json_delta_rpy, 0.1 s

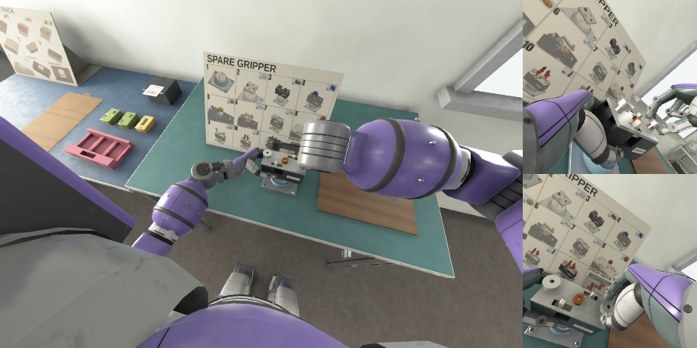R 376 -30 992, 0 2 -100, 99 -17 0, 19, tips 14 29 124, 24 63 125, 6 63 125, -10 43 56. L 380 46 920, -3 -98 -19, -100 4 0, 50, tips 16 -14 124, 22 -78 126, 5 -79 125, -12 -79 121. Base. Head 15 61. Camera 85 17 1402, 47 13 -87, 26 -97 0

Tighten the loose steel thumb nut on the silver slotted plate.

{"right": {"position": {"x": -0.2, "y": 0.0, "z": 0.3}, "rotation": {"roll": -0.2, "pitch": 0.0, "yaw": -3.2}, "grip": 0.21, "thumb": {"thumb_x": 0.1, "thumb_y": -1.6, "thumb_z": -0.4}, "index": {"index_x": 0.1, "index_y": 1.1, "index_z": -0.1}}, "left": {"grip": 0.36}}
